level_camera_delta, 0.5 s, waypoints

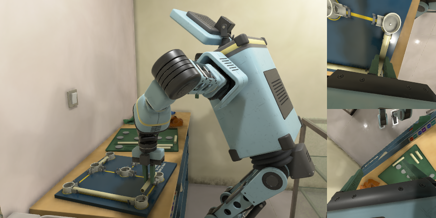R 223 243 1379, 0 100 0, -58 0 -82, 110. L -61 460 799, 1 100 -2, 95 -1 -31, 15. Base. Camera 1249, 0 23 97, 100 2 0

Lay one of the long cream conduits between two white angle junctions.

R500500500 L505509501500500500492 B500500500
